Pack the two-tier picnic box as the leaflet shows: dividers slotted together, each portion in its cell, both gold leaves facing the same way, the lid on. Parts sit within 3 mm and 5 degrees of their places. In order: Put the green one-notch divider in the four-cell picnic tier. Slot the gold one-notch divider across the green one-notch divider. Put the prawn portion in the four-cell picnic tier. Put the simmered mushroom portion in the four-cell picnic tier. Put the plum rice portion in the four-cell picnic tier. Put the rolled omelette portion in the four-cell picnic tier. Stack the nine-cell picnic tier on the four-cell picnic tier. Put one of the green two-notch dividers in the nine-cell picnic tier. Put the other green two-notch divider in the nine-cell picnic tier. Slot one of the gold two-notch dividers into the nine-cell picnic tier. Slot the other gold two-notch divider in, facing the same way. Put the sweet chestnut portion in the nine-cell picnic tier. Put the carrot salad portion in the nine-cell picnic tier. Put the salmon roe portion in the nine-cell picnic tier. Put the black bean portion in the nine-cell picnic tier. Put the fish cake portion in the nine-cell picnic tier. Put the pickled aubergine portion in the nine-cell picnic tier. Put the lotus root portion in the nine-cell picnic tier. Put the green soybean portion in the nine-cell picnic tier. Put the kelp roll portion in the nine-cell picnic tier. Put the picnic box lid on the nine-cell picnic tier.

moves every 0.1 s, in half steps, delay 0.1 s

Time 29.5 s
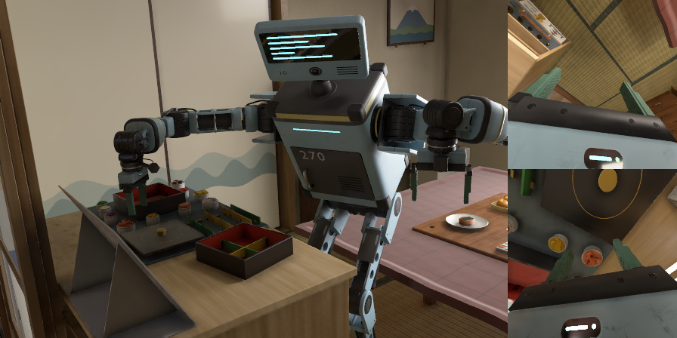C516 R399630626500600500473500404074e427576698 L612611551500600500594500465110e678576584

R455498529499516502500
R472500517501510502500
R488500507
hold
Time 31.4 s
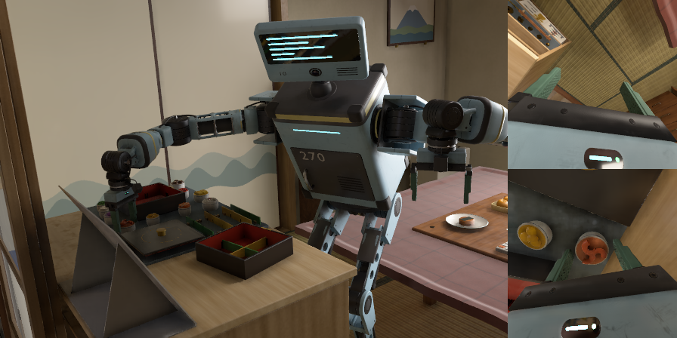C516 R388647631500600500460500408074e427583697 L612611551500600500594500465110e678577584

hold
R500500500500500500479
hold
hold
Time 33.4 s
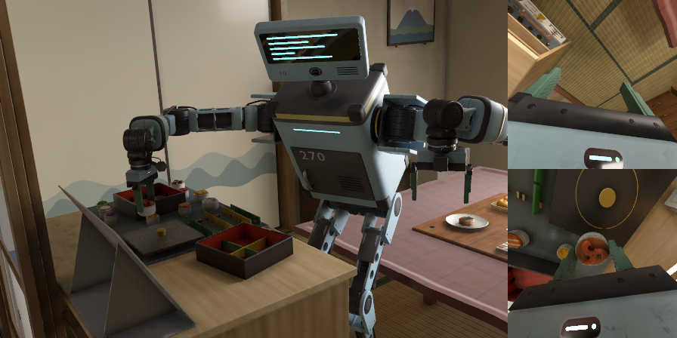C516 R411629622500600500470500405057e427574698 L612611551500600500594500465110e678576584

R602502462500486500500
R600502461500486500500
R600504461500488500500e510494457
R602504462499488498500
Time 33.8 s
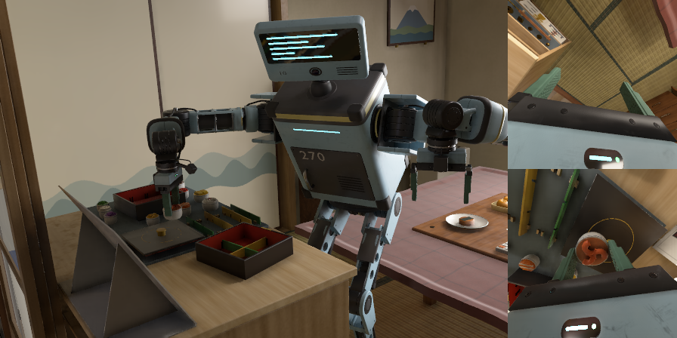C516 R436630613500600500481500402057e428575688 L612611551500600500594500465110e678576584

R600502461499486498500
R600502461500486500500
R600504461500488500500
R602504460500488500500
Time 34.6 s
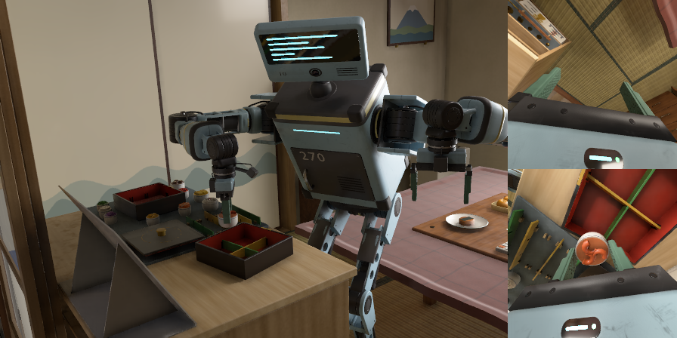C516 R479632596500600500499500400057e440575661 L612611551500600500594500465110e678577584

R534502489500494500500
R516498494
R505500497
hold
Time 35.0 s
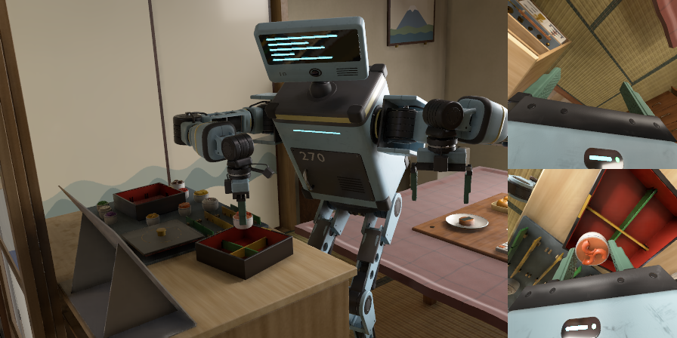C516 R486632594500600500503500400057e442575658 L612611551500600500594500465110e678577584

hold
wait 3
R500512500
R499526498
R501544498
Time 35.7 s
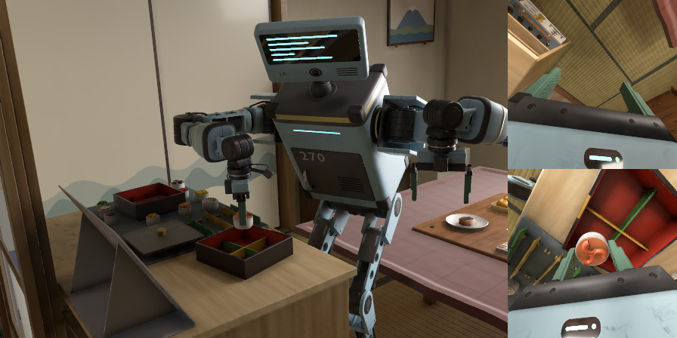C516 R486634594500600500503500400057e443576658 L612611551500600500594500465110e678577584

R500552500
R500552500
R500542500
R500530500
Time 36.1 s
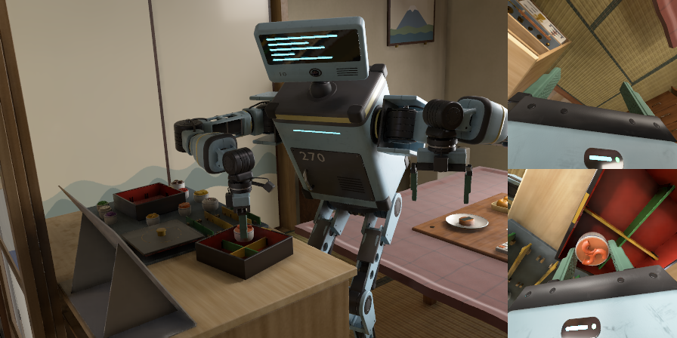C516 R486645593500600500503500400057e443582658 L612611551500600500594500465110e678577584

R500516500
R500506500
R500502500
hold
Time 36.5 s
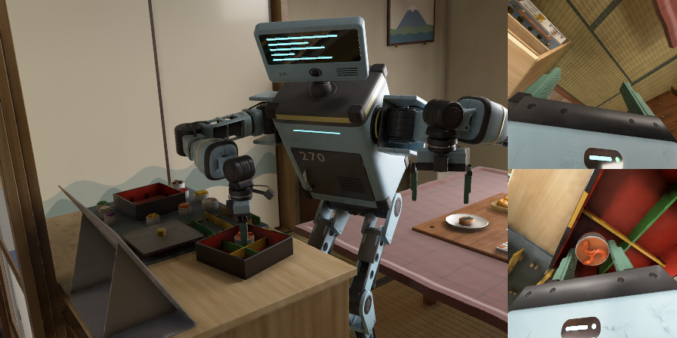C516 R486648593500600500503500400057e443583658 L612611551500600500594500465110e678577584

hold
R500500500500500500514
R500500500500500500509
hold
hold
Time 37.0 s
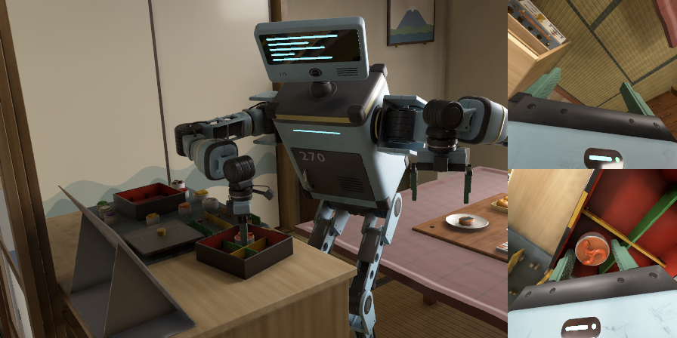C516 R486648593500600500503500400066e443583657 L612611551500600500594500465110e678577584

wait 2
R500488500
R500470500
R499442502
R494422507500500500507
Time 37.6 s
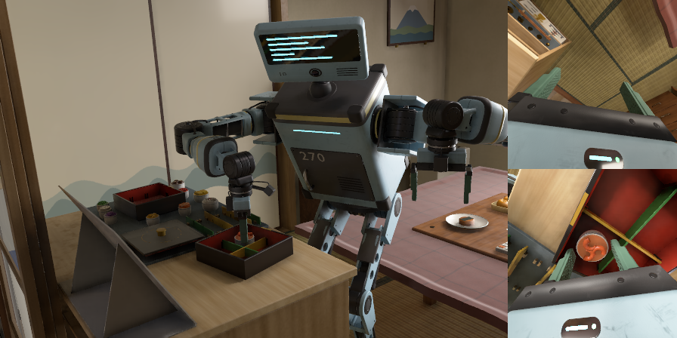C516 R486642593500600500503500400066e443580658 L612611551500600500594500465110e678577584

R477424529500502500500e479456530
R459442557500504500500e463462558
R445468578500506500500
R439490587500506500500
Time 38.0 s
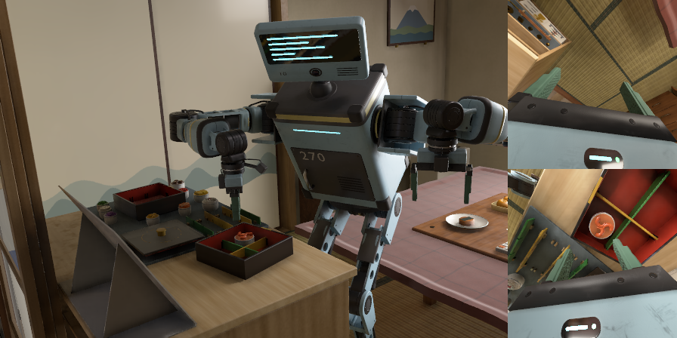C516 R478629604500600499500499400073e435573670 L612611551500600500594500465110e678577584

R437500593502508499500
R441502592502508499500
R443502594502506501500
R443500594502506501500e480500611
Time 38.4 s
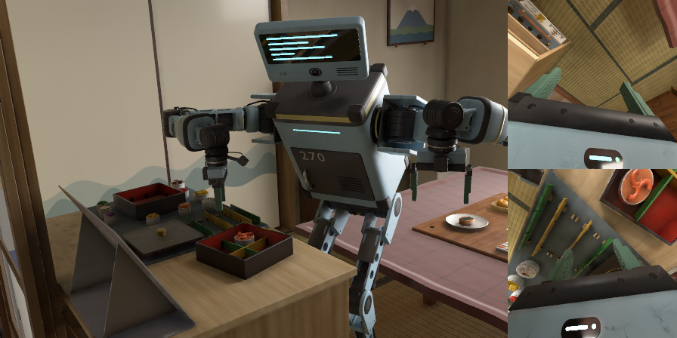C516 R465629624500600500495500400073e427574693 L612611551500600500594500465110e678577584

R443500594500506500500e489496615
R445500595500506500500
R447500595502506501500
R448502598502508501500
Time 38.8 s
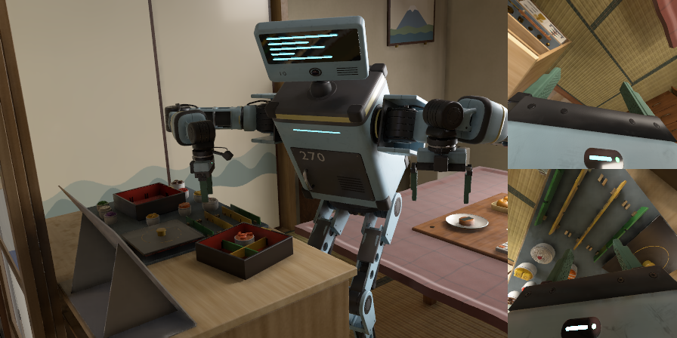C516 R452629645500600499490499400073e427575719 L612611551500600500594500465110e678577584

R450500598500508500500
R452500599500506500500
R452500599502506501500
R454500597502506501500
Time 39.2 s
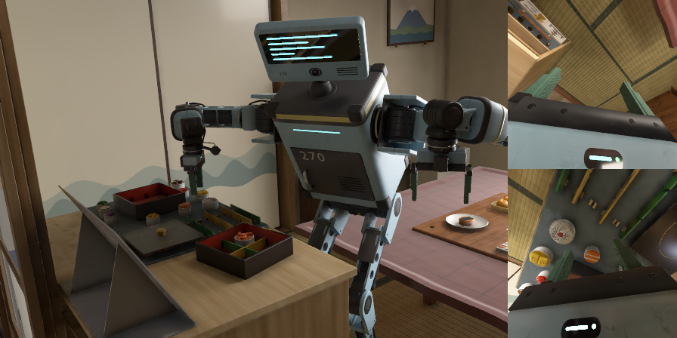C516 R441629667500600499485499401073e434577744 L612611551500600500594500465110e678577584

R456500600502506501500
R457500602500508500500e564510592
R459502603500508500500e568514585
R462500601502506501500e569516575
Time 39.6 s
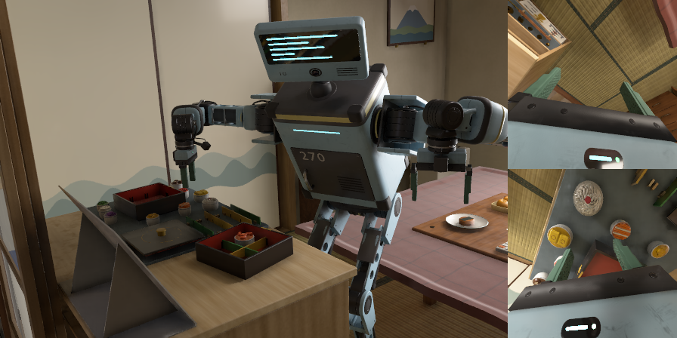C516 R432629689500600499480499402073e448579765 L612611551500600500594500465110e678577584

R462500601502506501500e569512565
R463502604500508500500e571512557
R465500604500508500500
R465500604502506501500
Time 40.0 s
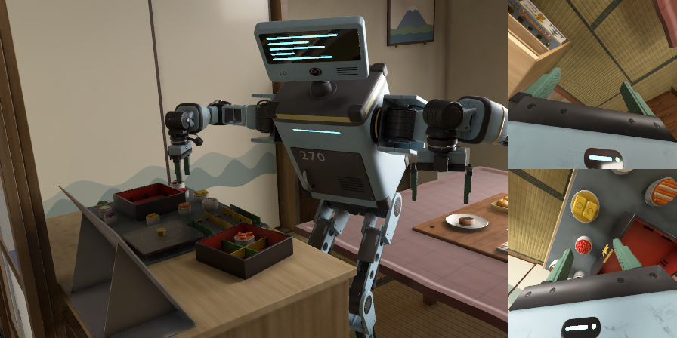C516 R424629712500600499475499403073e464582778 L612611551500600500594500465110e678577584

R467500605502506501500e557504532
R469500604500506500500e555510528
R473500596500506500500e544502520
R477500589502506501500e537500516
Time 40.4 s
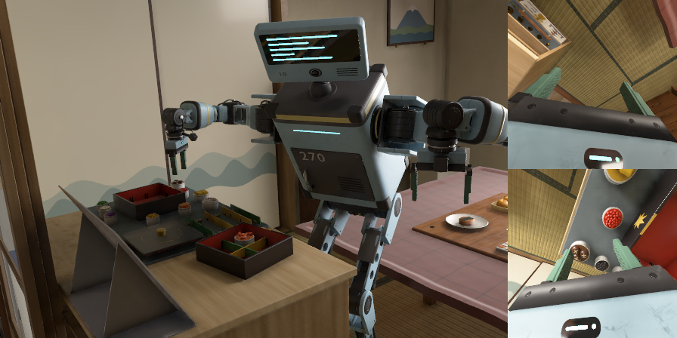C516 R417630734500600499471499404073e476583785 L612611551500600500594500465110e678577584

R482500564502504501500e526502511
R489500539
R495500517
R498500506500502500500
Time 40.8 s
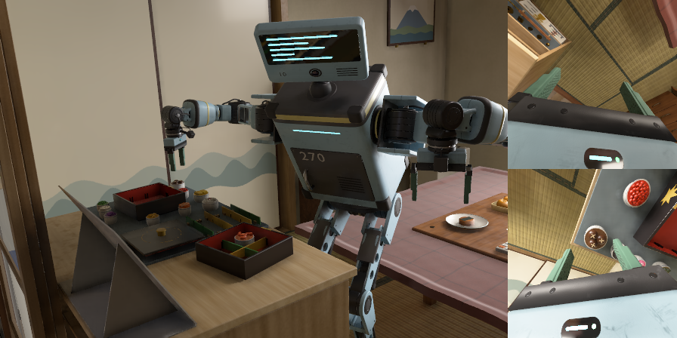C516 R415630744500600500469500405073e480583786 L612611551500600500594500465110e678577584

hold
hold
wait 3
R497512497
R493526494
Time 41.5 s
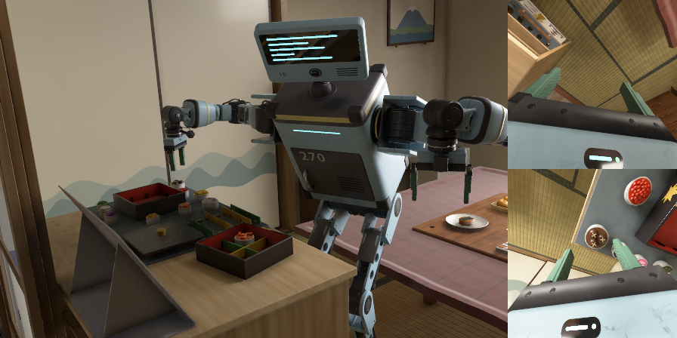C516 R415630744500600500468500405073e479583786 L612611551500600500594500465110e678577584

R492544492
R490558491e490510497
R493560494e491512495
R497554497e496508499
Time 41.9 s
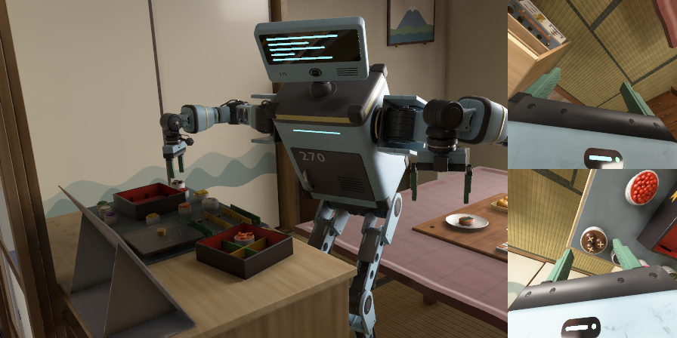C516 R413640743500600500468500405073e477584785 L612611551500600500594500465110e678576584

R500538500e498504501
R501522498e501506498
hold
R500504500
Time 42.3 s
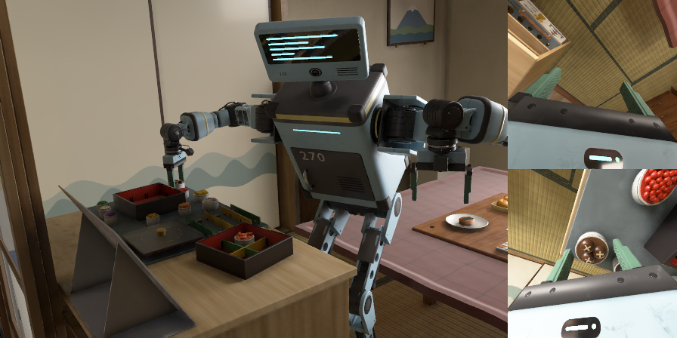C516 R413648742500600500468500405073e477586785 L612611551500600500594500465110e678577584

hold
R499500502500500500480
hold
hold
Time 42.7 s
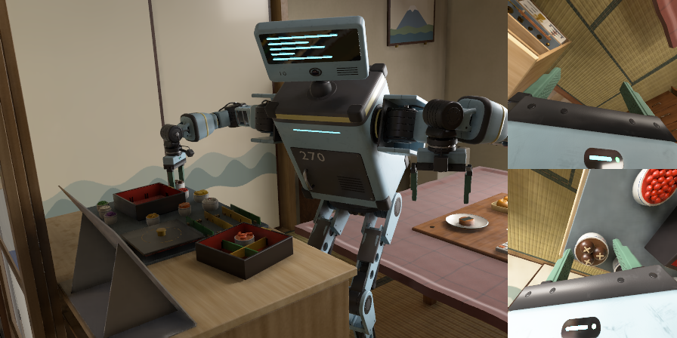C516 R412648742500600500468500405059e477586785 L612611551500600500594500465110e678577584

hold
hold
R501500498500500500495
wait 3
R500488500
R500470500
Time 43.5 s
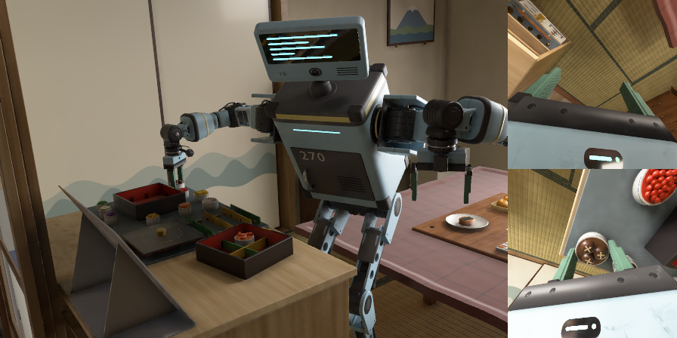C516 R413648742500600500468500405057e477586785 L612611551500600500594500465110e678577584

R500444500
R502426494e500492500
R512428466502498501500e487494494
R524446436502496501500e476496489
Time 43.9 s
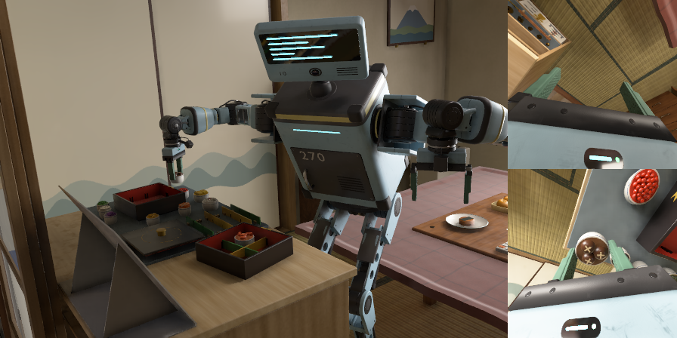C516 R413635741500600500468500405057e477583785 L612611551500600500594500465110e678577584

R530466413500494500500e464496482
R533482403498494499500e455496475
R536490400501494498500e449492474
R538496400500494500500e446492469
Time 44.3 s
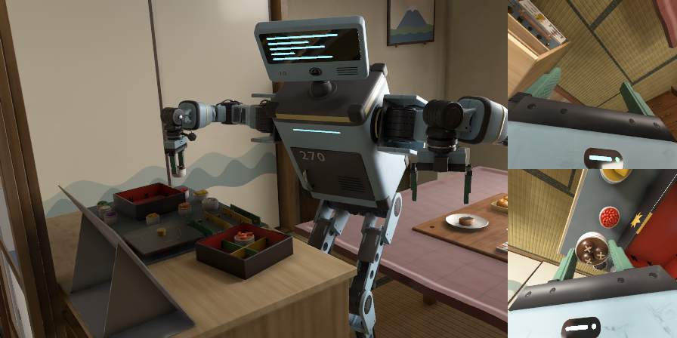C516 R420628722500600500472500404057e468582780 L612611551500600500594500465110e678577584

R536498400498494499500e442496463
R536500400498496499500e436494453
R536500400500496500500e432490446
R538500400500494500500e430490437
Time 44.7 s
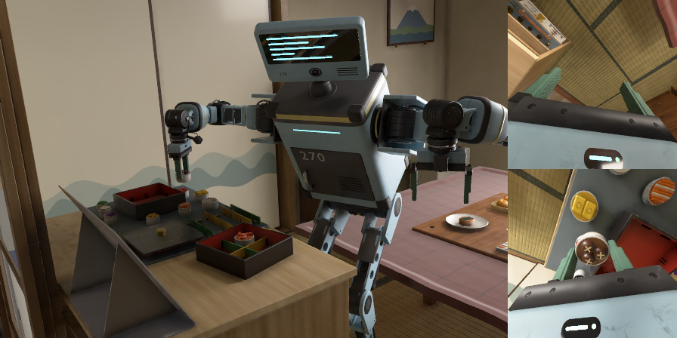C516 R428628700500600500476500403057e454580770 L612611551500600500594500465110e678577584

R538500400498494499500
R538500400498494499500
R540500401500494500500
R539500403500494500500
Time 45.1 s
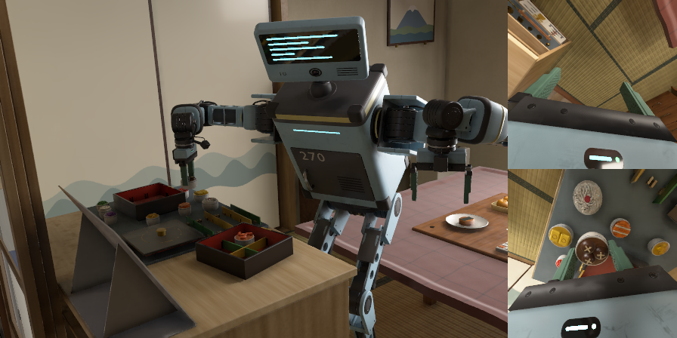C516 R436628678500600500480500402057e439578753 L612611551500600500594500465110e678577584

R538502400498494499500
R538502400498494499500
R540504401500494500500e462490390
R539504403500494500500e472486391
